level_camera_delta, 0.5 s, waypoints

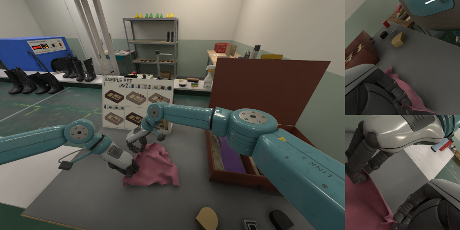R -150 440 320, 0 100 0, -99 0 -11, 1, tips 16 41 123, 21 57 125, 5 57 124. L -172 440 214, 0 100 0, -98 0 18, 0, tips 14 -45 122, 20 -57 124, 4 -57 124. Base. Head 0 37. Camera 489, 0 60 80, 100 0 0

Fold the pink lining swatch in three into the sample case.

R486515502500506500499t501509497i499493497m500497499 L486515502500500500500t502494497i500507497m500502499 E500500
